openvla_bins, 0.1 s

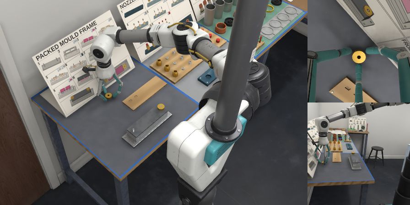R -204 -31 1788, 0 63 78, 46 -69 56, 37, tips 0 -25 199, 22 12 199, -21 13 200. Base. Camera 2182, 1 -63 -78

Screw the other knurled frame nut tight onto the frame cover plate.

128 128 128 128 128 128 50 128 130 128 126 127 128 130 127 128 128 128 128
